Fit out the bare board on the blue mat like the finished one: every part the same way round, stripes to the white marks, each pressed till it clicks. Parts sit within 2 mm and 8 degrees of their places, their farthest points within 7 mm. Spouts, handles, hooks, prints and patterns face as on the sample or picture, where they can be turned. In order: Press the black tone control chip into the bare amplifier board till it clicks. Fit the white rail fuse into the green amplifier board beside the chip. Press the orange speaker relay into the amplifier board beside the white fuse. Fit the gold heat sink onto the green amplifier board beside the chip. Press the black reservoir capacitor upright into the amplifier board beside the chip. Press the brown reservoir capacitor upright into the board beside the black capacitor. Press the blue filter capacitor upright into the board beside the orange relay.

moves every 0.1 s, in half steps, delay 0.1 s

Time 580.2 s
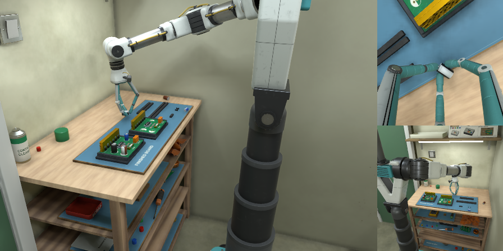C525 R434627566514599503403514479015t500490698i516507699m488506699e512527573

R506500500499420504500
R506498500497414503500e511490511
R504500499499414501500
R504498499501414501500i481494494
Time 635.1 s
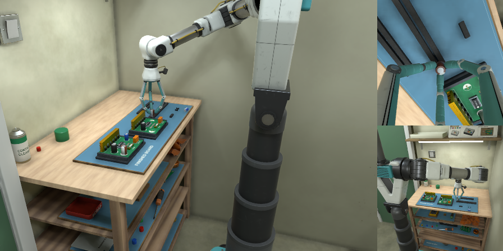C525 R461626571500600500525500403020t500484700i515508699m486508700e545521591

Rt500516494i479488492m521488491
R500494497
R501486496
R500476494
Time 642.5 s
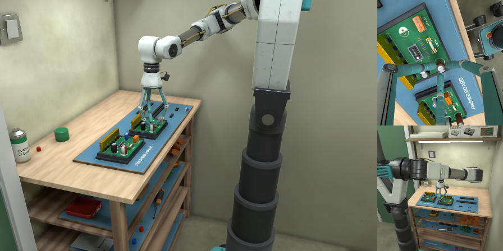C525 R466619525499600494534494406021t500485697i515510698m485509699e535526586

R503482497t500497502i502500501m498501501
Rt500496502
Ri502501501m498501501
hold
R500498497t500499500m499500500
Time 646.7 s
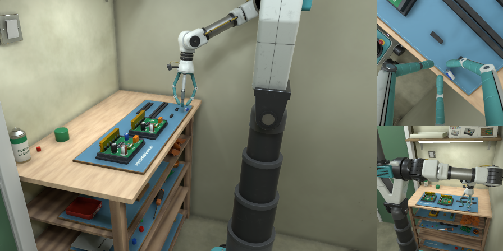C525 R497622585494599488513513598029t500479699i518510699m482510700e583507594

R518524527496550496500
hold
R503502503500508500500
hold
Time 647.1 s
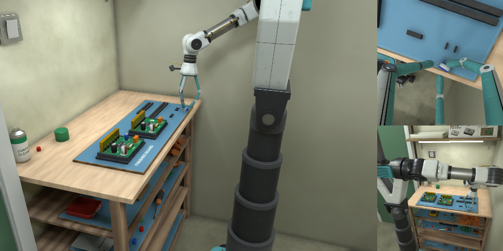C525 R499626591493599487546514588029t500479699i518510699m482510700e584507594

hold
hold
R500504497
R500510497
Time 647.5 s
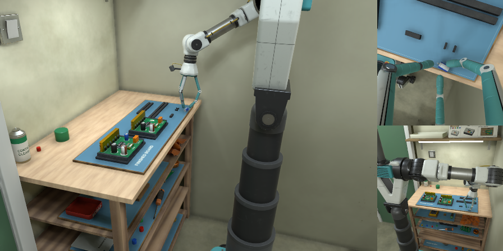C525 R499627591493599488546514587029t500479699i518510699m482510700e583507594

R500518497
R500522497
R500522497
R500516497
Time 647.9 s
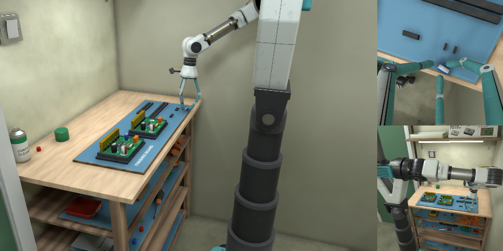C525 R499630591493599488546514587029t500479699i518510699m482510700e582508594

R500508497
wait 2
Ri502501500m505498501
Ri495497501m510494497
Ri490495497
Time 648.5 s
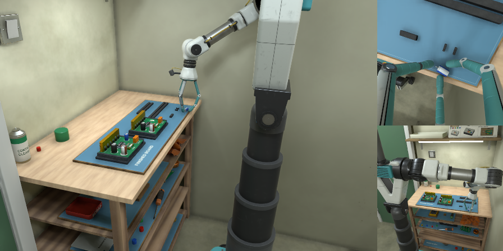C525 R499632591493599488546514588029t500479699i518510699m482510700e582510594

Rm510495497
Ri494498497
Ri497498498
Ri496498499
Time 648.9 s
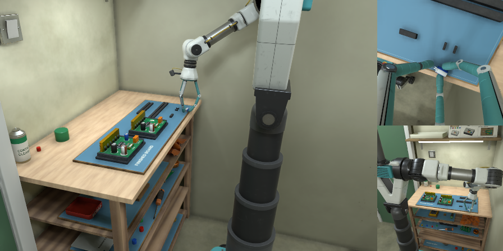C525 R500632591494599488546514587021t500479699i510506697m485508700e582510594

Ri494498498
hold
Rm509495497
hold
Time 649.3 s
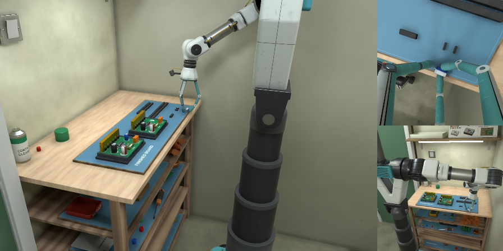C525 R500632591494599488546514587019t500479699i508504696m484509700e582510594

Ri497500499m509494497
Ri497501500
Rm509494497
R499492496i498501500m509494497
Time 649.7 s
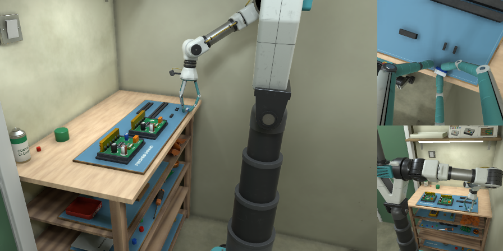C525 R500632591494599488546514587020t500479699i508504696m484508700e582510594

R499486496i497500499
R494476497i496500499m509494497
R493470498i494500498m508497497
R494472500m506500498
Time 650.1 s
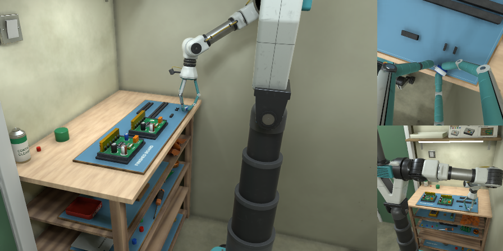C525 R499630591493599488546514587019t500479699i510504697m486504699e582509594

Ri493499498
R500490497m506501499
Ri493498498
hold
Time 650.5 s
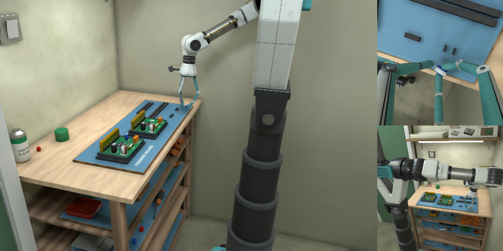C525 R498627591493599488546514587019t500479699i510504696m486505699e583508594

hold
R501498499
hold
R492492494503488500500
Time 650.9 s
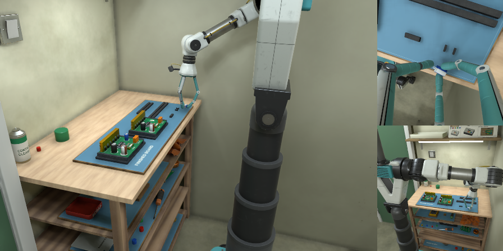C525 R498627592493599488546514587019t500479699i509503696m485506699e583508594

R476484487506464503500
R459480478510440504500
R451484475510426504500
R447490474510420504500
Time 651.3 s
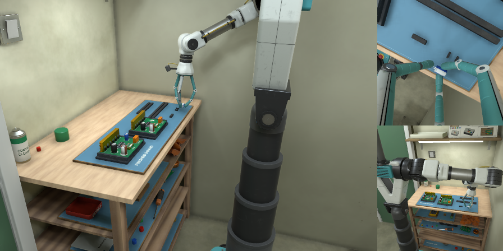C525 R494625590494599490525511596019t500479699i509503696m485506699e581509594

R444494474510416504500
R444496474510416504500
R445496475511416503500
R445496475511418503500
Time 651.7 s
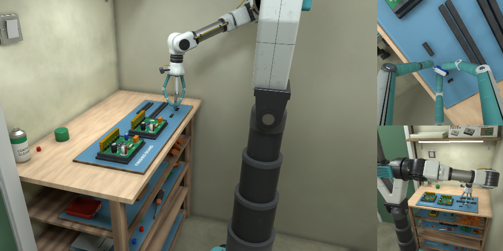C525 R484625586496600493476506597019t500479699i509503696m485506699e573515594

R444496474510418502500
R445498472508416500500e445522495
R445498472508416500500
R447498474508416500500
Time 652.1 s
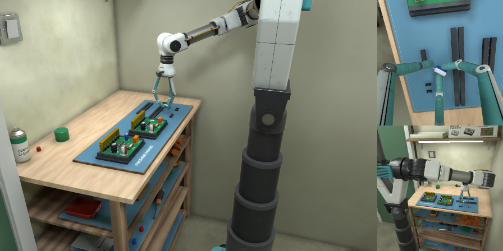C525 R475625582498600497433501574018t500479699i509503696m485506699e564521593

R447498474509416497500
R445496475509416497500
R444496474507416496500
R444496474507418496500
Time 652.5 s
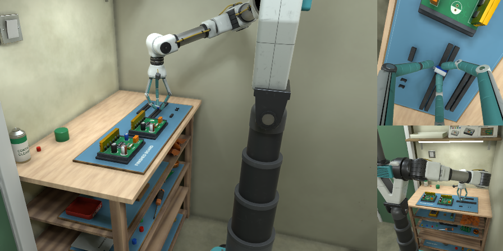C525 R465625578500600501405499532018t500479699i509503696m485506699e554524592

R447498474507418496500
R447498474507416496500
R447500474507416493500e437506481
R445500472506416492500
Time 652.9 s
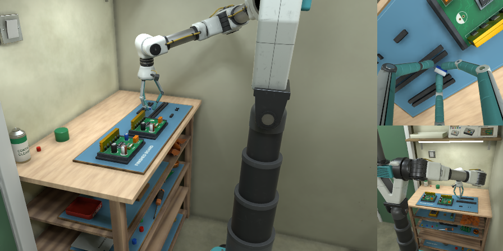C525 R456625574501600505401502483018t500479699i509503696m485506699e543527589

R444502474506416492500
R444504474504416490500
R447508474504416490500
R445510475504418490500
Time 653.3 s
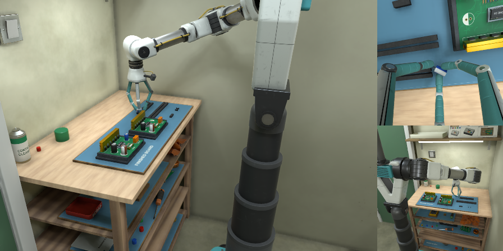C525 R446626570503600509422508438018t500479699i509503696m485506699e532528584

R448512475504420490500
R457514478503432492500
R469516483502450493500
R480518488501468496500
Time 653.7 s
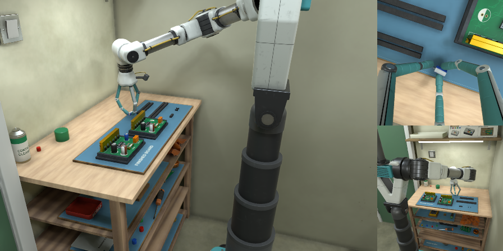C525 R438628566504599512457513411018t500479699i509503696m485506699e521530578

R492518494
R499514496
hold
hold
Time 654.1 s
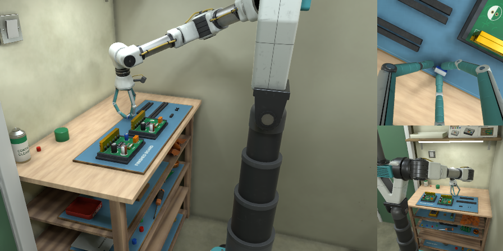C525 R436632566504599513467514407018t500479699i509503696m486506699e518532576

hold
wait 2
R504498499
hold
hold
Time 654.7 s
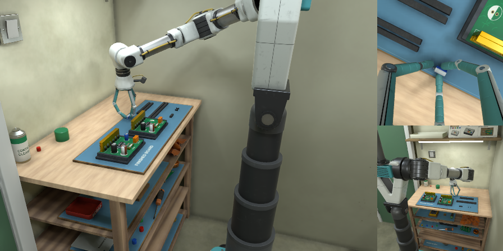C525 R436632566504599513467514407018t500479699i509503696m485506699e518532576

hold
Ri495500499m505499499
R501496499i498500500m502500500
Ri501500500m499500500
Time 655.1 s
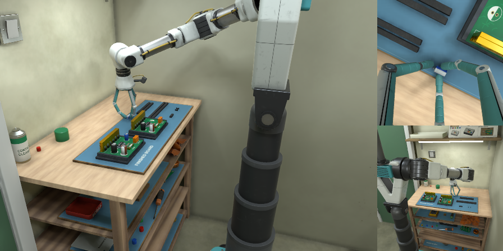C525 R436632566504599513467514407019t500479699i509503696m485506699e519532576

R501494499t500498500i501501500m499501500
Rt500497500i502501500m498501500
Rt500497500i502502500m498501500
Rt500498500i503502500m497502500
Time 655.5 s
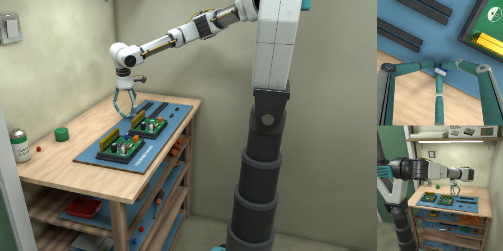C525 R436631566504599513467514407022t500477699i511504697m483507700e519532576

Ri507505501m496503500
Rt500501500i507505502m497503500
Rt500501500i506505502m498503500
Rm500502500
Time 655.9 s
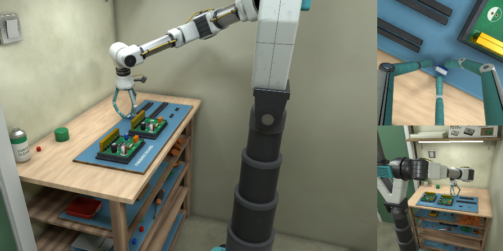C525 R436631566504599513467514407032t500475699i517508698m480510700e519531576

R501498496501500499500t500502500i499500501m503499500
R500496492514498495500t500504500i497499501m505498500e476496487
R499496490527496491500
R496496484536496488500t500501500i498499499m502499499
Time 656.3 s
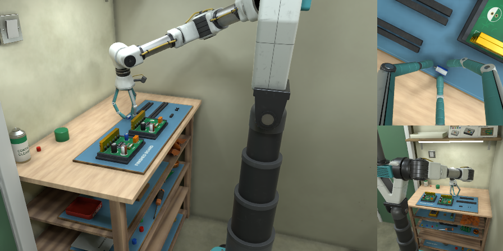C525 R436631566505599515467516407030t500478699i518510699m482511700e518531576

R496496484540496486500t500507498i491495497m509495497
R496498484541496488500t500513496i484491494m516490494
R497500486541496488500t500516495i481489493m519488493
R497502486541496488500t500496502i504503502m495503502
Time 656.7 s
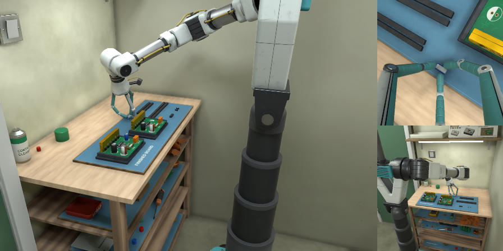C525 R436631565512592536471538412014t500486697i512506698m489506698e509533569

R499504487543496487500t500490504i507507503m493507503
R497506486543496487500t500488505i508509504m492509504
R497508486543496487500t500497501
R497508486541496488500i501502501m498502501
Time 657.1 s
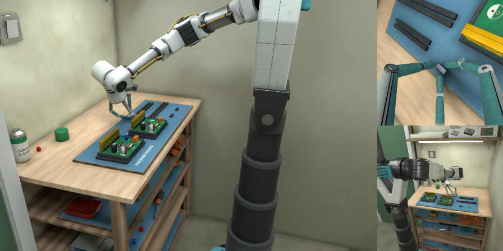C525 R435631565517580558477561424024t500481700i515509699m485509699e500536558

R499510487538496488500t500502499
R500508492527498491500m499502500
R501506496514498495500m499503500
hold
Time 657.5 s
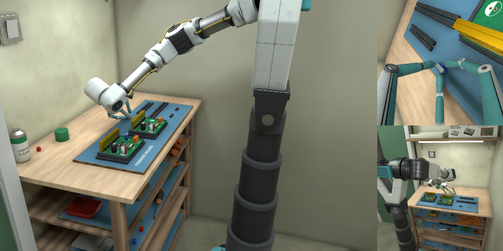C525 R435631564521563575483578439024t500481700i516508700m484508700e493542545

hold
hold
Rt500505500i490495497m510495497
hold
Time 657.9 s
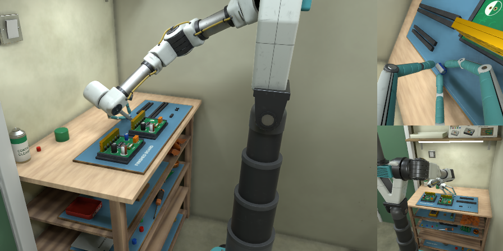C525 R435631564521561576484579441023t500481700i516508700m484508699e493542543

Rt500504500
Ri493499498m507499498
hold
hold
